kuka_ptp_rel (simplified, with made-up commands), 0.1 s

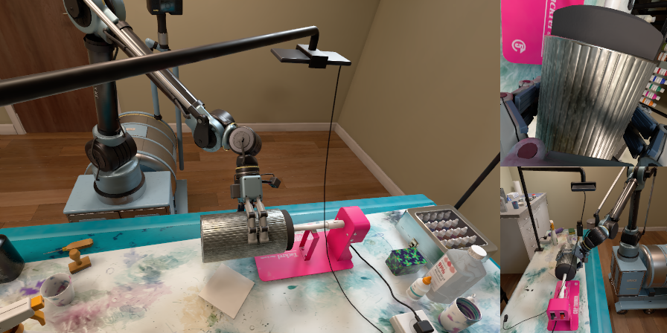R joints -52 10 123 -39 64 -28, 778 437 124, 71 0 -70, 70 0 71, 114. Camera 1175 284 679, -76 23 -61, 21 97 11

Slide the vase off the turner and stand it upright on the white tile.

PTP_REL {A1 1.31, A2 -1.62, A3 0.27, A4 0.53, A5 -0.81, A6 -1.15}
GRIP(99.8)
